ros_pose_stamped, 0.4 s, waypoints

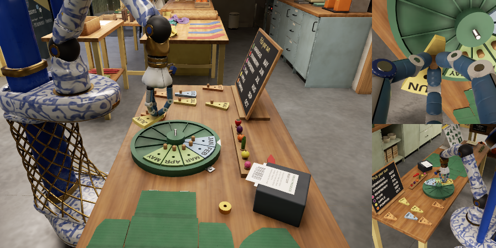R 497 -147 129, -6 -6 -100, 75 -67 0, 7, tips 0 -12 146, 10 5 147, -10 6 146. Base. Camera 824 -860 527, -26 83 -50, 95 30 0
pose: {position: {x: 0.4965, y: -0.1467, z: 0.1286}, orientation: {x: 0.912, y: 0.408, z: -0.038, w: 0.017}}
gripper: {position: 0.0067}
thumb: {thumb_x: 0.0000, thumb_y: -0.0117, thumb_z: 0.1459}
index: {index_x: 0.0097, index_y: 0.0052, index_z: 0.1465}
middle: {middle_x: -0.0096, middle_y: 0.0059, middle_z: 0.1461}
base: {forward: 0.0000, left: 0.0000, turn_left: 0.000}

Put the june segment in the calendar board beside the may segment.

pose: {position: {x: 0.5166, y: -0.1922, z: 0.0934}, orientation: {x: 0.953, y: 0.298, z: -0.039, w: 0.033}}
gripper: {position: 0.0000}
thumb: {thumb_x: 0.0000, thumb_y: 0.0020, thumb_z: 0.1389}
index: {index_x: -0.0092, index_y: -0.0048, index_z: 0.1345}
middle: {middle_x: 0.0081, middle_y: -0.0042, middle_z: 0.1343}
base: {forward: 0.0002, left: -0.0001, turn_left: 0.000}
